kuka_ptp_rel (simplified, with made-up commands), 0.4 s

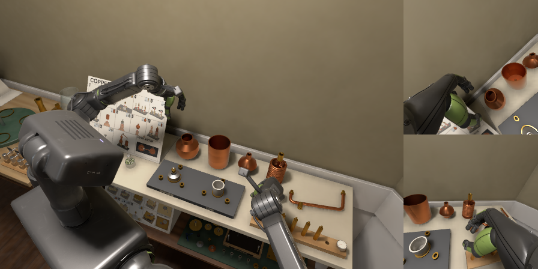R joints 73 62 -73 121 -127 55 -98, 508 -166 149, 14 48 -87, 99 -13 8, 22, tips 15 28 124, 23 65 126, 6 66 125, -10 40 66, -21 39 59. L joints 87 48 -57 107 62 -103 57, 516 241 267, 0 0 -100, -98 -19 0, 58, tips 15 -10 124, 23 -83 126, 6 -83 125, -10 -40 66, -21 -39 60. Torso joints 418. Base. Camera -34 -410 909, 55 51 -67, 68 -73 1

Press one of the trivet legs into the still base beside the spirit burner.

R: PTP_REL {A1 -4.82, A2 10.87, A3 2.23, A4 -8.17, A5 10.81, A6 -15.52, A7 -6.71}
R: GRIP(22.1)
L: PTP_REL {A1 0.00, A2 -0.03, A3 -0.02, A4 -0.05, A5 -0.02, A6 0.01, A7 -0.02}
L: GRIP(58.0)
